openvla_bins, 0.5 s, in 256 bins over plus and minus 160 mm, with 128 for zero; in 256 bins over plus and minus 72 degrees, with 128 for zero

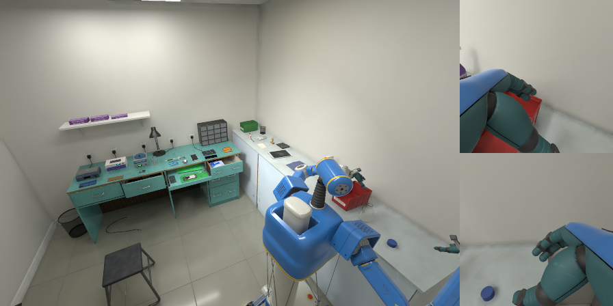R 970 426 896, -3 28 96, 100 -7 6, 61, tips 15 10 125, 21 86 126, 4 87 125. L 918 208 1368, 69 72 -4, -45 38 -81, 96, tips 15 12 123, 21 -106 124, 4 -106 125. Base. Camera 2043, -4 -88 -47

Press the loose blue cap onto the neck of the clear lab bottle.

135 131 171 115 100 108 178 128 128 128 128 128 128 128 128 128 127 152 128 128 123 123 255 128 128 128 128 128 128 128 128 128 128 128 128
